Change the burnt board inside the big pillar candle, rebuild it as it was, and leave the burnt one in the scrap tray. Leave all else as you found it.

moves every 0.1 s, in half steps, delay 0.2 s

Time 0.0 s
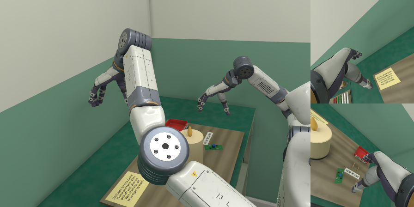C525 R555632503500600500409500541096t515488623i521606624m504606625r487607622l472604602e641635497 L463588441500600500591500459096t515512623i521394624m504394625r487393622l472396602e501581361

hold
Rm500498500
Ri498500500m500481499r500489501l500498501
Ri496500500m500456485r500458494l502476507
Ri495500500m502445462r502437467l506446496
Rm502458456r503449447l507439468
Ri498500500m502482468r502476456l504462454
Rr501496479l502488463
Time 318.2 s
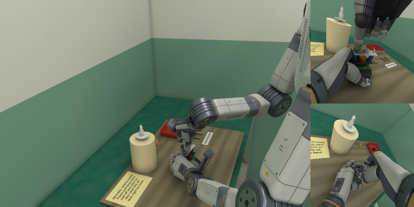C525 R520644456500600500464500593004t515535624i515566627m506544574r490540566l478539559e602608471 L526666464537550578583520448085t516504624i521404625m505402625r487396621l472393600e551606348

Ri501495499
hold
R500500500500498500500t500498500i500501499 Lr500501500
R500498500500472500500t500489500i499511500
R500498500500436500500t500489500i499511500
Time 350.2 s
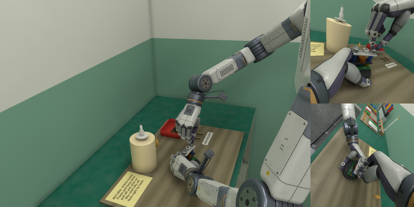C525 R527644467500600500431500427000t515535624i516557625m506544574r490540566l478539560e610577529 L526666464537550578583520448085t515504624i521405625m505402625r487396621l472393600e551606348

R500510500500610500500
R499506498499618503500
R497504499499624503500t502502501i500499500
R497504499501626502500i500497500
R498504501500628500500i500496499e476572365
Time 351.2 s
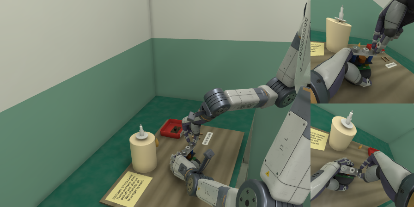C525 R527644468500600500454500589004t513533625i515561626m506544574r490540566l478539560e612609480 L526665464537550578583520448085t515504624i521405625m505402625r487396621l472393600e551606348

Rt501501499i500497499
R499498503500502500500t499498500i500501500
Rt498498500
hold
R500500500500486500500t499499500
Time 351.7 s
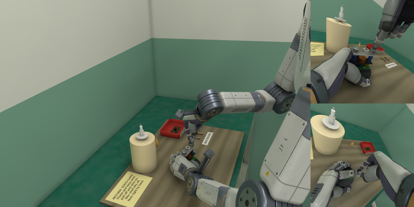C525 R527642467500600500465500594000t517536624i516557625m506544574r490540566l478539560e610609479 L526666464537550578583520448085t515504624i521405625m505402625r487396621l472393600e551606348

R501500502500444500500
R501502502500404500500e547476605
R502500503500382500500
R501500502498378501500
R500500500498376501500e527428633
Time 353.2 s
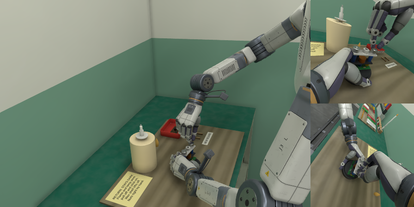C525 R527643468500600501452501412001t516535624i516558625m506544574r490540566l478539560e602573530 L526666464537550578583520448085t515504624i521405625m505402625r487396621l472393600e551606348

R497498499500378500500e399490452
R499500498500376500500
R497500499500376500500
R499500498502376499500e405480431
R498500501502376499500e410468432
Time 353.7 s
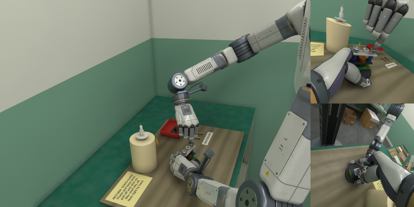C525 R527643467499600499545500411001t516535624i516558625m506544574r490540566l478539560e581571518 L526666464537550578583520448085t515504624i521405625m505402625r487396621l472393600e551606348

R498500501502380499500
R498508501502414499500
R500518500
R501518502503526501500
R501512502503580501500
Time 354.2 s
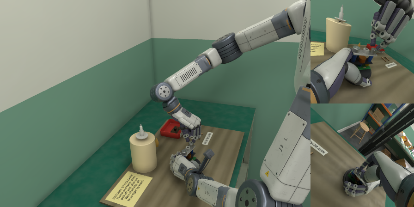C525 R527643467500600499598499479001t516535624i516558625m506544574r490540566l478539560e566566505 L526666464537550578583520448085t515504624i521405625m505402625r487396621l472393600e551606348

R499512503500614500500
R498512504500624500500i499503501
R499512503500626500500t499500500e593522568
R499512503501626502500e599516567
R499512503501624502500i499504501e603512562
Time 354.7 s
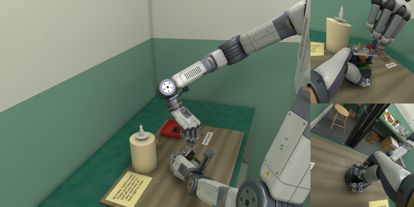C525 R527644467501600499559499419000t515535624i516557625m506544574r490540566l478539560e581572518 L526666464537550578583520448085t515504624i521405625m505402625r487396621l472393600e551606348

R501512504500626500500i499505502e602510553
R499512503500616500500e593514537
R501512504500604500500t500500501i499506502e584522519
R501512502500596500500e572528508
R501512502500592500500i499508502e564534496
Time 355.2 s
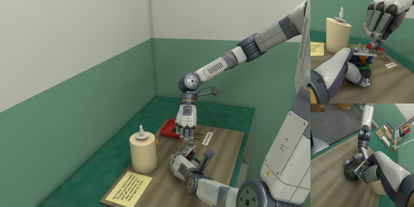C525 R527644467500600500463500407000t515535624i516556625m506544574r490540566l478539560e603574529 L526665464537550578583520448085t515504624i521405625m505401625r487396621l472393600e551606348

R503512501500592500500t500501500
R502512499500596500500i498508502
R500512500500606500500i498509502
R500512500501616502500
R498510501501624502500t502500500i498509502
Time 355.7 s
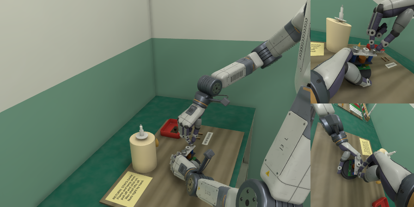C525 R527644467500600500408500460000t514535625i516556625m506544574r490540566l478539560e617586523 L526666464537550578583520448085t515504624i521405625m505402625r487396621l472393600e551606348

R498508501501626502500t503501499i499502500
R497506499501626502500t505502499i501496499e484576367
R499506498501626502500i501494498
R496504498501626502500t506502500i501495499
R497500499500608500500t506503500i501495499e448526381
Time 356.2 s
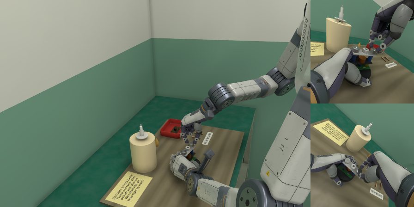C525 R527645468500600500418500557005t512534624i515563627m506544574r490540566l478539560e618606494 L526665464537550578583520448085t515504624i521405625m505402625r487396621l472393600e551606348

R499490498503566501500
R498484501503526501500t506505499i501494498
R499488503i500494498
Rt499500500i500499500
Rt496498501i499501501
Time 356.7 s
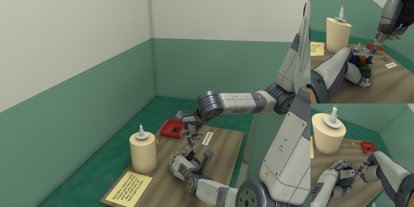C525 R527643467500600500464500593000t519536624i516557625m506544574r490540566l478539560e611609478 L526666464537550578583520448085t515504624i521405625m505402625r487396621l472393600e551606348

Ri500502501
R499500498500498500500t498499500i500501500
R500500500500464500500
R498500501500418500500
R502500503500386500500e552468626
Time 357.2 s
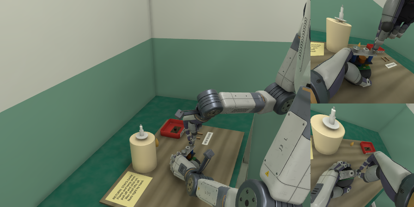C525 R527643467500600500463500593001t515535625i516558625m506544574r490540566l478539560e612609480 L526666464537550578583520448085t515504624i521405625m505402625r487396621l472393600e551606348

R501500502498378501500
R501500502498378501500e531434638
R500500500498376501500
R500498500498378501500
R502500499497380499500
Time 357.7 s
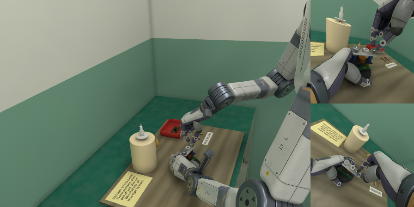C525 R527643468500600501403500525001t515535624i516558625m506544574r490540566l478539560e620597511 L526666464537550578583520448085t515504624i521405625m505402625r487396621l472393600e551606348

R500500500497388499500
R498498504498396501500
R498498504498402501500e436424544
R498498504498406501500
R498500504499408498500
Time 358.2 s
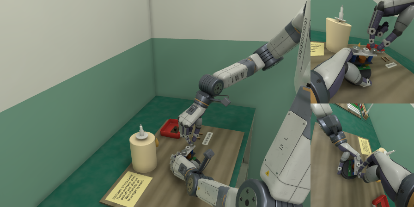C525 R527643467500600501424500436001t515535624i516558625m506544574r490540566l478539560e610577529 L526666464537550578583520448085t515504624i521405625m505402625r487396621l472393600e551606348

R497500499499404498500
R499498498499392498500
R499498498497382499500
R499498498497376499500
R499500498500376500500
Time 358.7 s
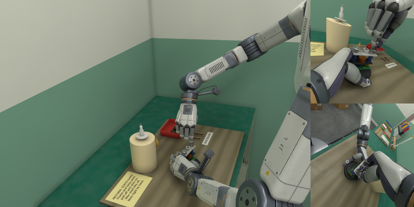C525 R527643468500600500497500400001t515535624i516558625m506544574r490540566l478539560e592572525 L526666464537550578583520448085t515504624i521405625m505402625r487396621l472393600e551606348

R499500498502376499500e401480433
R500500500502376499500e404468434
R498500501502376499500
R498504501503396501500
R498514501503440501500
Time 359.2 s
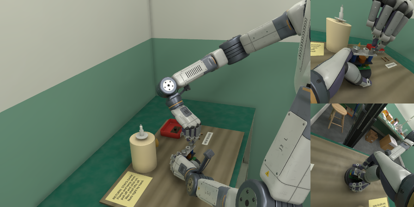C525 R527643467500600499584499446001t515535624i516558625m506544574r490540566l478539560e570568510 L526666464537550578583520448085t515504624i521405625m505402625r487396621l472393600e551606348

R499520503502500499500e496502491
R501514504502562499500
R499512503501604502500
R499512503501622502500i499502501
R499512503500624500500
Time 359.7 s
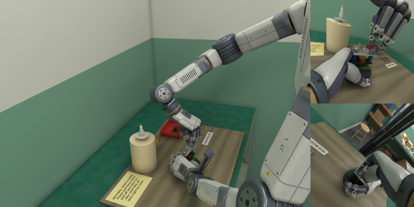C525 R527644467501600500590499456000t515535624i516557625m506544574r490540566l478539560e571568510 L526665464537550578583520448085t515504624i521405625m505402625r487396621l472393600e551606348

R499512503500626500500i499503501
R499512503500628500500i499504501
R501512504501626502500i499505501
R501512504500620500500i499506502e596504547
R501512502500610500500i499506502e585512531
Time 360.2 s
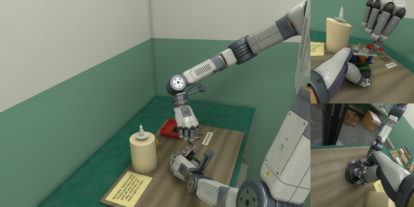C525 R527644467500600500509500400000t515535624i516556624m506544574r490540566l478539560e594574525 L526666464537550578583520448085t515504624i521405625m505402625r487396621l472393600e551606348

R501512502500598500500i499506502e575524513
R501512502500594500500t499501500e571536499
R501512502500592500500i498508502e564542484
R503512501500596500500
R502512499500604500500i498509502
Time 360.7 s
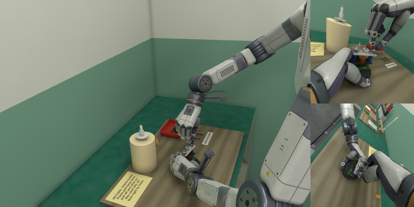C525 R527644467500600500430500428000t515535624i516556625m506544574r490540566l478539560e611579528 L526666464537550578583520448085t515504624i521405625m505402625r487396621l472393600e551606348

R500512500501612502500
R498510501501620502500t501501500i498510502
R498508501501624502500i499504501
R497504499501626502500t504502500i500497500e493580368
R497506499501626502500i501494499
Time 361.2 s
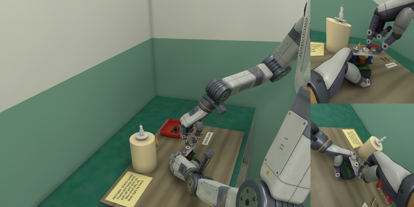C525 R527645468500600500401500510005t512534624i515565627m506544574r490540566l478539560e621599508 L526666464537550578583520448085t515504624i521405625m505402625r487396621l472393600e551606348

R497504499501626502500t506502500
R497504499501622502500i501496499e448534366
R499496498501584502500t507504500i500496499
R497486499503540501500t507504500i501495499
R498486501i501495498
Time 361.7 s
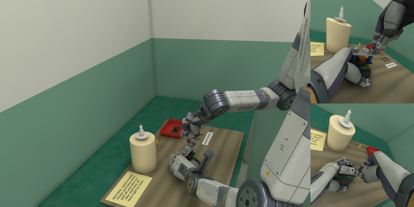C525 R527645467500600500456500590004t513534625i515562626m506544574r490540566l478539560e612609478 L526665464537550578583520448085t515504624i521405625m505402625r487396621l472393600e551606348

R499492503t501501500
Rt497499500i499501500
Rt496498500i499502501
hold
R498500501498478501500
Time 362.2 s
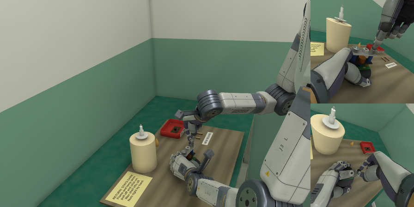C525 R527643467500600501465499594000t517537625i516558625m506544574r490540566l478539560e611609477 L526666464537550578583520448085t515504624i521405625m505402625r487396621l472393600e551606348

R498500501498436501500
R501500502500398500500e547476612
R503500501500380500500
R503500501500376500500
R500500500500376500500e521428634
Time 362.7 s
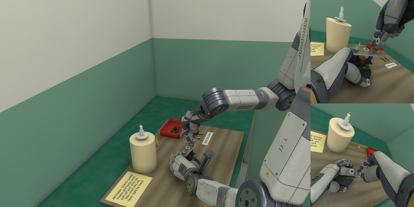C525 R527643468500600501426499568001t515535625i516559626m506544574r490540566l478539560e618606494 L526666464537550578583520448085t515504624i521405625m505402625r487396621l472393600e551606348

R500500500498376501500
R500500500497376499500
R501500502497382499500
R499498503497394499500
R498498504497400499500
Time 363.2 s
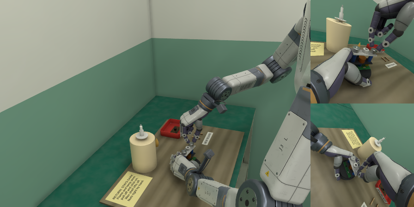C525 R527643467500600501404501470001t515535625i516559626m506544574r490540566l478539560e617586523 L526666464537550578583520448085t515504624i521405625m505402625r487396621l472393600e551606348

R497498502497404499500
R497498502498406501500
R497498499497404499500
R497500499499392498500
R499500498499382498500
